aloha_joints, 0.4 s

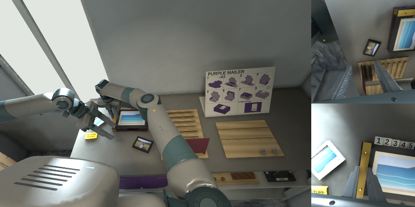R joints 83 -9 -97 42 90 -80 60, 726 95 56, 0 0 -100, -15 -99 0, 20. L joints 101 42 -97 122 108 -58 -19, 486 56 244, -7 -49 -87, 100 -9 -2, 60. Torso joints 734. Base. Camera 19 -142 907, 67 -3 -74, -12 -99 -6
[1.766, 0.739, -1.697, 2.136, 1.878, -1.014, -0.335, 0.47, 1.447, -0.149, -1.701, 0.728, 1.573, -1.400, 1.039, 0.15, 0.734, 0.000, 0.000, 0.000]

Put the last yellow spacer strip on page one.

[1.766, 0.740, -1.697, 2.137, 1.876, -1.013, -0.335, 0.47, 1.447, -0.142, -1.703, 0.746, 1.567, -1.392, 1.050, 0.23, 0.734, 0.000, 0.000, 0.000]
